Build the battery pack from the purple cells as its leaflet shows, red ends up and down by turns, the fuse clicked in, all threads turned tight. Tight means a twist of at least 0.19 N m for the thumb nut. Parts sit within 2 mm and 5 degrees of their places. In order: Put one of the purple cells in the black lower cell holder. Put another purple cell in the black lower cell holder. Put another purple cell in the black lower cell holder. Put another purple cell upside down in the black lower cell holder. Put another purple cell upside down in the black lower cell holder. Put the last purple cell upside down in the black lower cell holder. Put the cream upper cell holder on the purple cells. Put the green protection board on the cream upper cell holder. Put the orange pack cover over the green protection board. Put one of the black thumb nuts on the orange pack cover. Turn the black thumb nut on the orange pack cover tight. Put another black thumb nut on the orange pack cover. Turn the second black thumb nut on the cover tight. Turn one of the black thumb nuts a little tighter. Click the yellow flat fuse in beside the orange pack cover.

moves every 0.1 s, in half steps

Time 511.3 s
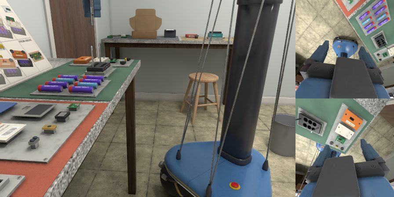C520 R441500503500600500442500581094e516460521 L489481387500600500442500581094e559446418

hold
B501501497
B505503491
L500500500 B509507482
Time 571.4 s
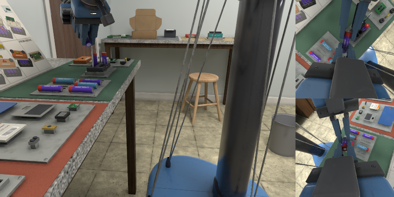C520 R450513433540557428413500451017e500453492 L453518427471582550587500549017e550465395

hold
hold
hold
R500498502 L502500498
R496490510502500500500 L506492490
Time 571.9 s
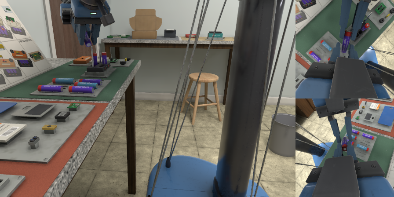C520 R450513433540557429413500451017e500453492 L453518427471581550587500549028e550465395

R494484520506504502500 L510486480500496500500
R499486526518510504500 L509494466494486494500
R509488528530518507500 L507504458490476486500
R515488526536522507500 L499516456488468482500
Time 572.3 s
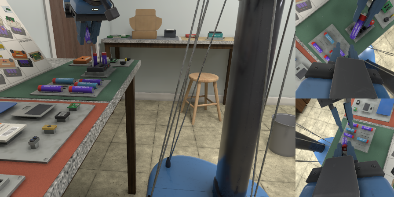C520 R450510438532568434409503458017e508458494 L455517420471585545582498558028e552465396

R515490526538522507500 L495526460486464480500
R513494524538522507500 L493530464486464478500
R512494522538522507500 L491532464486464478500
R512496520538522507500 L491530462486464480500
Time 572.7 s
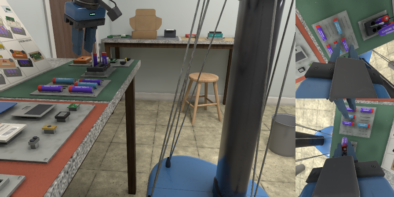C520 R453508444516588455403508479017e519462495 L453524411476594526559493580028e547466396

R512496520538522509500 L495530462484464480500
R512496520538522509500 L495528464484464478500
R514498520538522507500 L495528464486464478500
R512502520536520507500 L495528464486464480500
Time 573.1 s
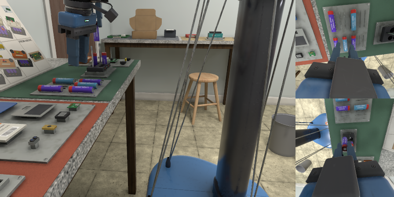C520 R456507449505598481400505498017e524463493 L452531403487599511533494594028e540466396

R510512518536520507500 L495528466486464480500
R506536514528516507500 L495532468488468482500
R504558510520510504500 L497536472488472484500
R504572506510506502500 L498536484492482490500
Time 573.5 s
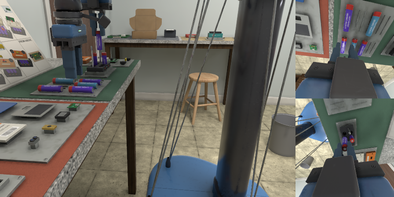C520 R457517452500600500400500509017e526464492 L450538396499600500510500599028e531467396

R502574502 L500530496
R502558500500500500500 L500516500
R502538500 L500504500
R500518500 L500500500500500500500
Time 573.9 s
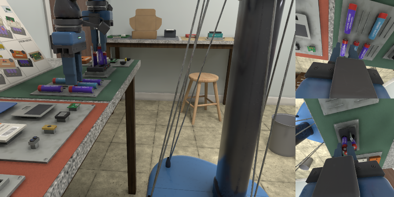C520 R457529452500600500400500510017e526464491 L450541396500600499509501600028e529466396

hold
R500498498 L500498500
hold
hold
hold
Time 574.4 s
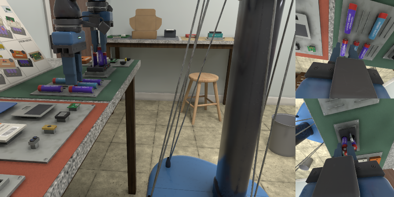C520 R457529452500600500400500510017e526464491 L450541396500600499509501600028e529466396

R500502500 L502502500
R500506498 L502506500
R502508498 L500510500502502498500
R502510500 L500510500
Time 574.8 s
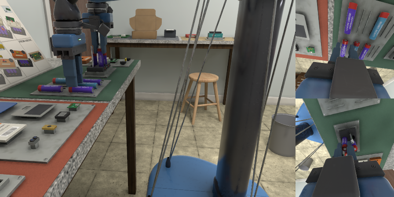C520 R457530451500600500400500510017e526464491 L451543396500600500509500600028e529466396

R500512500 L500508500500500500500
R500510500 L502508500
R500510500 L502508500
R502510500 L500508500
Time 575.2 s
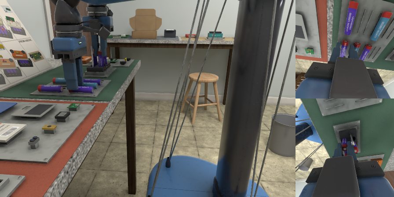C520 R457533451500600500400500510017e526464491 L451545396500600500509500600028e528466396

R500510500 L500508500
R500510500 L500508500
R500510500 L500508500
R500508500 L500506500
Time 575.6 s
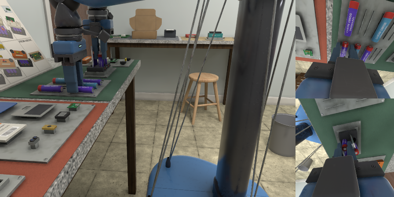C520 R458535451500600500400500510017e526463491 L451547396500600500509500600028e528466396

R500504500 L500504500
hold
hold
R500502500500500500510 L500498500500500500485
R500502500500500500503
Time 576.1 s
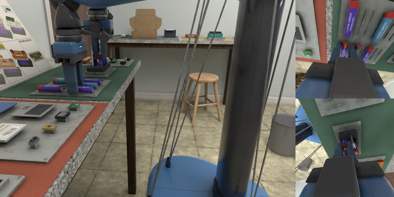C520 R457535451500600500400500510017e526463491 L451547396500600500509500600028e527466396

L500500500
hold
hold
hold
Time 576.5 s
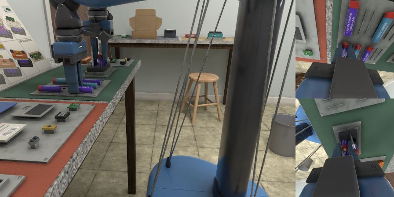C520 R457536451500600500400500510020e526463491 L451547396500600500509500600017e527466396

hold
L500500500500500500495
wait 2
R500482500 L500486500
R500462500 L500470502500498500500
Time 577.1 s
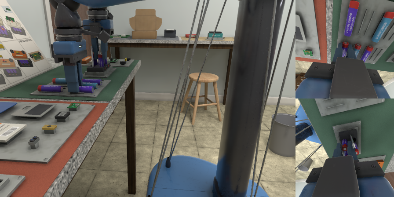C520 R457534451500600500400500510020e526464491 L451546396500600500509500600017e528466396

R502434500 L502458512502488494500
R502414498496502502500 L503452524506476488500
R502420494484508506500 L501456532508468484500
R502442488472512509505 L499466538508464482500
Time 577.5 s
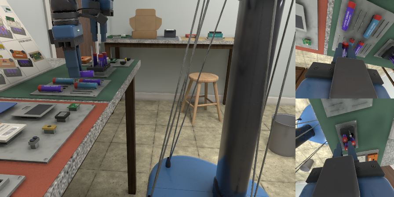C520 R458518451498600495401498512020e529464493 L451537400507600504493496600017e526466396

R502466484464516511500 L499472540508462482500
R500482484458518513507 L501472540510460480500
R500490484456518515500 L499472540510460480500
R502490484458518515510 L499472540508460482500
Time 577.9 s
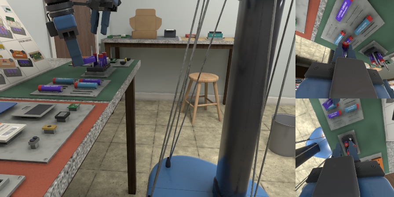C520 R458513448487594470403494524025e539466500 L451531408517598514466493594017e519465396

R502490484458518515500 L499472542510460482500
R502488484456518515503 L499470542510462482500
R500488484456518515500 L499470540510462482500
R500488484458518515500 L499470540510462482500
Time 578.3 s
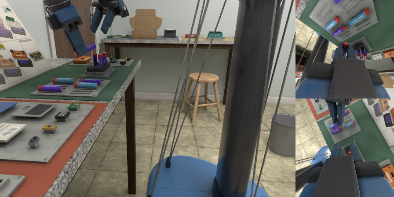C520 R458510444469575441409495541033e552466505 L451524418525593528436494577017e516465397

R498490484460518513500 L497472538508464482500
R496494480462516513503 L497474536508466484500
R487506472472512511500 L497480528506472488500
R481518466482508506500 L498486520504480490500
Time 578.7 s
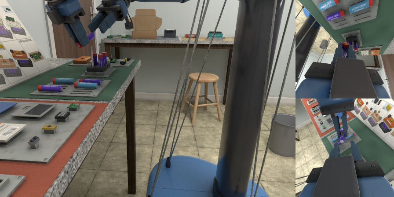C520 R457509440456555429414499552036e558466507 L450519425527588539420498559017e514464397

R481520466 L498492510504490494500
R483516472498500502500
R490508484 L500500500
R498502496500500500500
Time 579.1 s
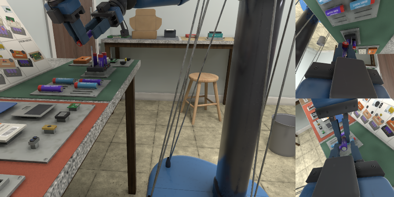C520 R453513433453550427416500554036e553466506 L450518427527586543416500554017e514464397

R502500500
hold
R502500500500500500492
R502500500
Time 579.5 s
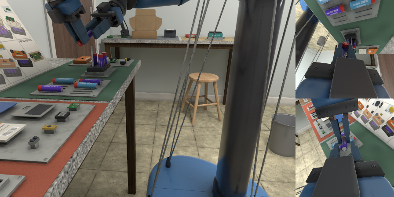C520 R453513433453550427416500554036e553466506 L450518428527586543416500554017e514464397

R504500498500500500477
hold
hold
hold
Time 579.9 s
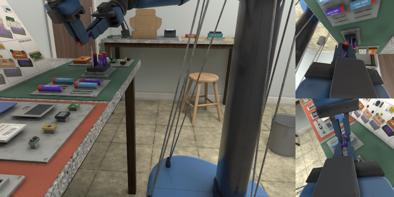C520 R454513433453550427416500554017e553466506 L450518427527586543416500554017e514464397

L500500500500500500511
R500500500500500500495
hold
hold
hold
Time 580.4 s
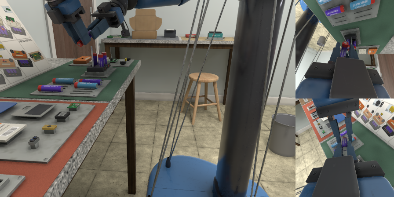C520 R454513433453550427416500554017e553466506 L450518427528586543416500554028e514464397

hold
R502496502 L500498498
R506492512502498500500 L494490490
R510488522506496498500 L490482482498502502500
R505484532518492494500 L493490476496516508500
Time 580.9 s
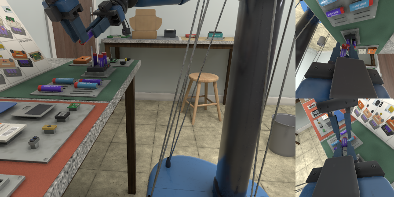C520 R454512435454551427415499553017e555466506 L449516426527586542416500554028e513464397

R499486540530488489500 L497506476494530514500
R493488542538484487500 L502520480492538518500
R491490542540484487500 L506528486490540518500
R491490542540484487500 L506530488490542520500
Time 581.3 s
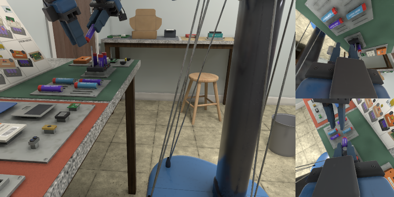C520 R454509444468573440409495542017e549467504 L449519421526592530434494575028e514464397

R493492540540482485500 L508530488492542520500
R493492540542482485500 L508530488492540520500
R493492538542482487500 L506528488490540520500
R493494536542482487500 L506528488490542518500
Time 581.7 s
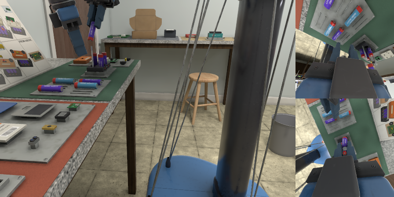C520 R453508453483591462404494528017e538466500 L451526418519597516462492592028e519465398

R493496536542484485500 L506528490492542518500
R493500534540484485500 L506530490492540520500
R495508532538484487500 L506530490492540520500
R497532524530486491500 L506532490492538518500
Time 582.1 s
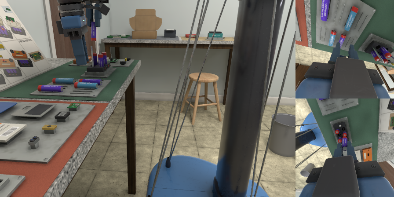C520 R451508461496599490401498514017e527464495 L452533416508600505494496600028e525466397

R498556516522490492500 L504536492492532516500
R498572510 L502536494494520510500
R500574504504498500500 L502532498498508504500
R502560500 L500520502
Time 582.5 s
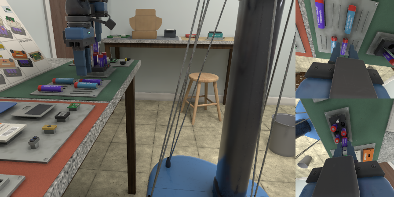C520 R451523463500600500400500509017e525464494 L452541415500600500511500599028e529466397

R500540500
R500520500
hold
hold
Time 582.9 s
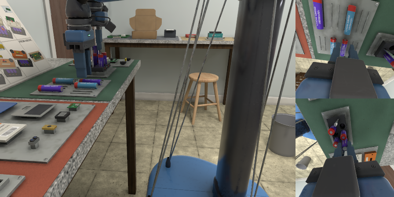C520 R451529463500600500400500509017e525464494 L452541415500600500511500599028e528466397

hold
L502500498
R502504500498500500500 L502504498
R502508498496500500500 L502508500
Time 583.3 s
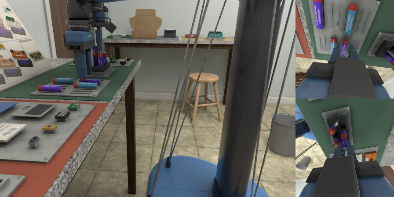C520 R451529463500600499400500509017e525464494 L452542415500600500511500599028e529466397

R500508498 L502510500
R500508500 L502508500
R500512500 L500508500
R502514498 L500508500
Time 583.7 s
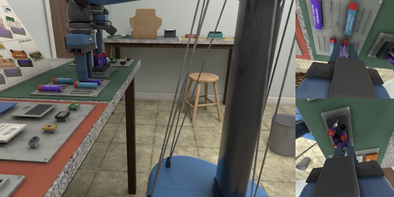C520 R451531463500600499400500509017e525464494 L453544415500600500511500599028e528466397

R500510498 L500508498
R500510498 L500508498
R502510500 L500506500
R502510500498500500500 L502506500
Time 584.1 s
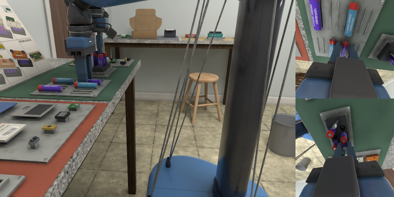C520 R451534463500600499400500509017e525464494 L453546415500600500511500599028e528466397

R500510498 L502508500
R500508498 L500506500
hold
L500500500
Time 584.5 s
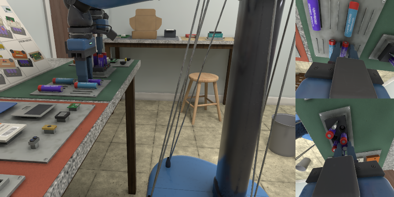C520 R451535463500600499400500509017e524463494 L453547415500600500511500599028e527466397

R502504500500500500510 L500500500500500502485
R502504500500500500503
hold
R500502500
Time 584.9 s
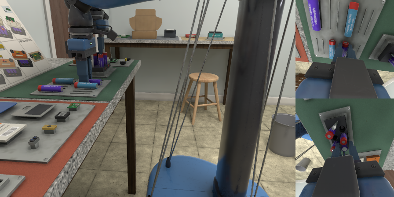C520 R451535463500600499400500509027e524463494 L453547415499600500511500599018e528466397

hold
hold
L500500500500500500495
hold
hold
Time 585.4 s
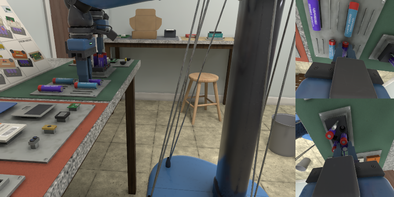C520 R451535463500600499400500509020e524463494 L453547415499600500511500599017e528466397

R500482500 L500486500
R500462500 L500470500500498498500
R500434498 L500456504502488494500
R502414496496502500500 L502452508504476488500
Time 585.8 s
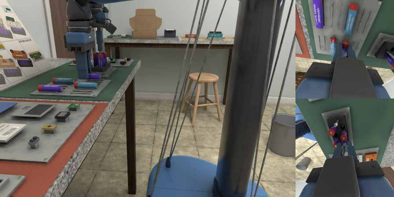C520 R451530463500600499400500509020e525464494 L453543415501600500509500600017e528466397

R506420486484508504500 L500458512506468484500
R509442476472512509505 L498468516508462482500
R511466470462516513500 L496472516510460482500
R511482466458518513508 L498472516510460482500
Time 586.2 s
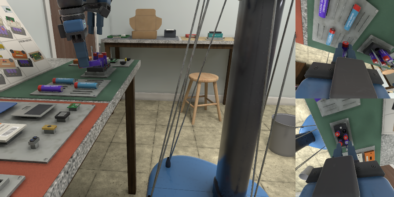C520 R452514459494598484401496516021e532465498 L452534418511599507483495598017e523466398

R513490466458518513500 L498472516508462482500
R513490466458518515500 L498472516508462482500
R511490464456520515500 L498470516508460482500
R511490466456520515505 L498472516508460482500
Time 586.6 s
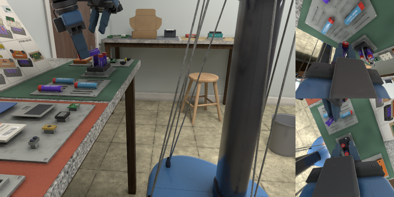C520 R455511451477585452406494534028e545467502 L452527422522595520450493586017e518465398

R511488468456518515500 L496472516508460482500
R511488468458518515500 L496472516510462482500
R509490466458518513500 L496472516508464482500
R505494462462516513503 L496474516508464484500
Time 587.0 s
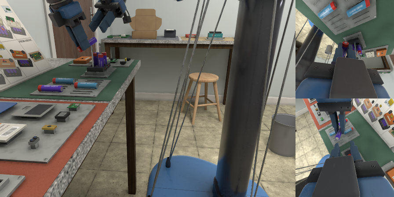C520 R457509443461562432412497548033e557466506 L451521425526590534426497567017e515464398

R493506460472512509500 L496480512506472488500
R485518460484508506500 L498486508504480490500
R481520464 L498492504504488494500
R485518472498500502500 L498498502
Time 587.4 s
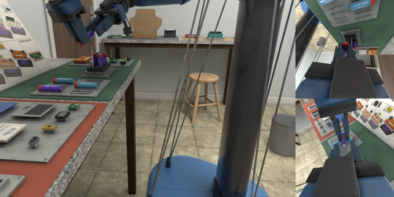C520 R455512435453550427416500554036e555466506 L450518427527587542416500554017e514464397

R490510484
hold
hold
hold
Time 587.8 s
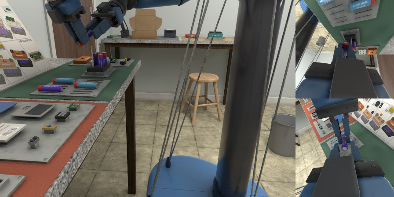C520 R453513433453550427416500554036e553466506 L450518427527587542415500553017e514464397

R502502500500500500492
R502504500500500500477
R502502498
hold
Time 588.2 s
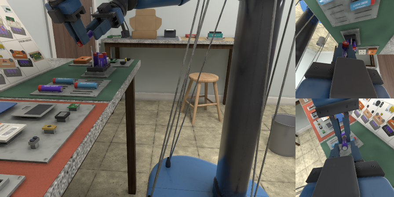C520 R454514433453550427416500554036e553466506 L450518427527587542416500554017e514464397

hold
hold
hold
hold
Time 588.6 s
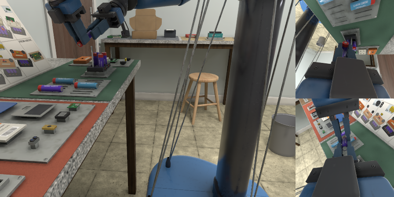C520 R454513433453550427416500554017e553466506 L450518427527587542416500554017e514464397

hold
R502500500500500498495 L500500500500500500511
hold
hold
hold
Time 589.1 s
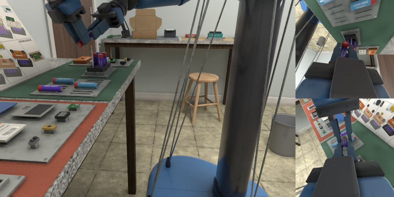C520 R454514433454550427416500554017e553466506 L450518427527587542416500554025e514464397

hold
hold
R500498502 L500498498
R504492510502498500500 L494488490
R510486520506496498500 L486482480498504502500
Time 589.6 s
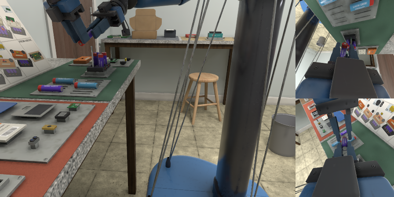C520 R455513434455551427415500553017e554466506 L449516426527587542416500554028e514464397

R505484526518492494500 L481490468496516508500
R497486528532488491500 L475504459494528512500
R491488528538484487500 L475518461492536516500
R489490528540482485500 L475528463490540518500
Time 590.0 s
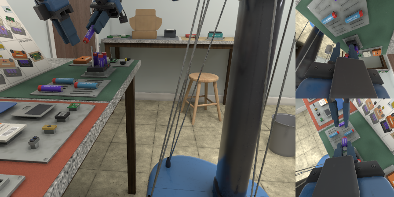C520 R454510440466570437410495543017e551466504 L444518418526591531430495572028e509463396

R489490526540482487500 L475530465490542520500
R491490524540484487500 L477530465490540520500
R491490524542484487500 L477530465490540520500
R492492522542484487500 L477528465490540520500
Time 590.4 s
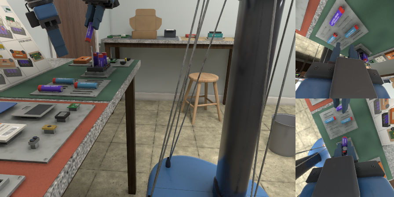C520 R452508446481589459405493530017e539466500 L438525410519597517457493590028e507462397

R492494520540482485500 L475528465490540518500
R492496520540482485500 L473530465490542518500
R492500518540484487500 L473530467492542520500
R494508518538484487500 L475528467492540520500
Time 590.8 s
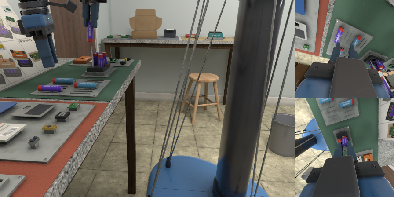C520 R451508450495599486401497516017e526464493 L432532402509599506488495599028e506462397

R496532514530486489500 L479532470492536518500
R498556510522490492500 L481536474492532516500
R500570506 L488536484494520510500
R500572502 L496532494498508504500
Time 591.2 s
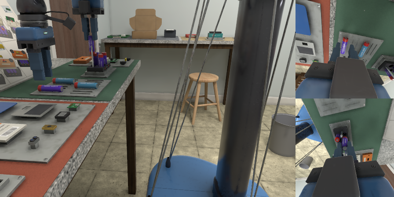C520 R450519452501600500400501510017e521462489 L429539398501600500508500600028e506462396

R502560500 L498518500500502502500
R500540500
R500518500
L502500500
